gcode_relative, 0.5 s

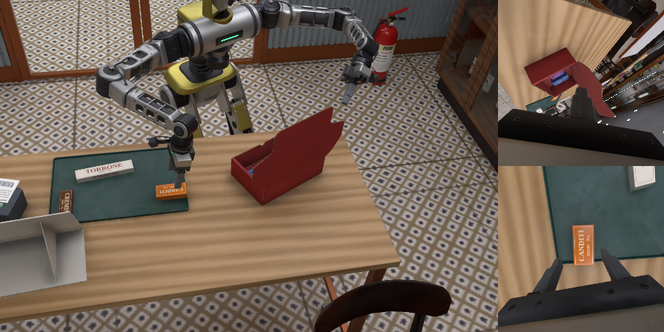R 431 -421 97, -6 -18 -98, -96 29 1, 72. L 542 190 220, 39 -73 -55, 74 -11 67, 0. Base. Camera 1503 -979 1377, -55 44 -71, 58 81 5

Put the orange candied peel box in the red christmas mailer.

T1 G91 G1 X-8.4 Y-8.3 Z-48.0 A-0.3 B-0.4 C-8.6 S71.9
T2 G91 G1 X0.0 Y0.0 Z0.0 A0.0 B0.0 C0.0 S0.5
